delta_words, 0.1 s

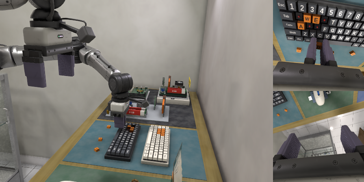R -184 119 475, 0 100 0, -28 0 -96, 94. L -56 398 810, -1 100 0, -21 0 -98, 13. Base. Camera 452, 1 30 95, 100 -3 0

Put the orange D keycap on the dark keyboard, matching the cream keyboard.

R right 0 L right 26 down 4 away 2 ccw 2 tipright 1 close 5
